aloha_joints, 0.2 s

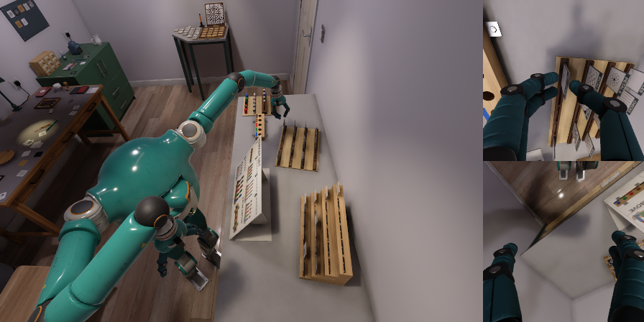R joints 104 57 -50 112 115 -110 -5, 352 -119 366, 0 0 -100, 0 100 0, 126, tips 0 -75 146, 12 74 147, -12 74 147. L joints 82 114 -148 51 -4 52 -58, 114 847 112, 21 11 -97, 85 47 24, 14, tips 0 16 146, 12 -15 147, -12 -15 147. Torso joints 477. Base. Camera 686 -172 1041, -45 48 -76, 79 61 -8
[1.423, 1.981, -2.576, 0.882, -0.065, 0.914, -1.017, 0.11, 0.000, 0.016, 0.146, 0.012, -0.015, 0.147, -0.012, -0.015, 0.147, 1.822, 0.996, -0.880, 1.956, 2.010, -1.922, -0.080, 1.00, 0.000, -0.075, 0.146, 0.012, 0.074, 0.147, -0.012, 0.074, 0.147, 0.477, 0.000, 0.000, 0.000]

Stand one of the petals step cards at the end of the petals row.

[1.435, 2.009, -2.514, 0.912, -0.171, 0.902, -0.958, 0.11, 0.000, 0.016, 0.146, 0.012, -0.015, 0.147, -0.012, -0.015, 0.147, 1.811, 1.002, -0.880, 1.945, 2.002, -1.923, -0.103, 1.00, 0.000, -0.075, 0.146, 0.012, 0.074, 0.147, -0.012, 0.074, 0.147, 0.477, 0.010, -0.009, -0.029]
